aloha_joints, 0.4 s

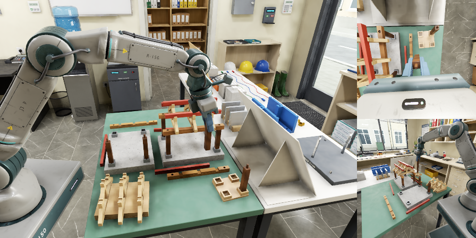R joints -13 31 7 74 -4 60 1, 663 194 252, 24 9 -97, 33 -94 0, 17. Torso joints 524. Base. Camera 606 -452 637, -6 87 -49, 100 7 0
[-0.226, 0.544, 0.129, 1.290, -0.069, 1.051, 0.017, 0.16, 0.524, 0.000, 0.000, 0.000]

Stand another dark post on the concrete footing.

[-0.297, 0.284, 0.144, 1.596, -0.069, 1.009, 0.139, 0.00, 0.524, 0.000, 0.000, 0.000]
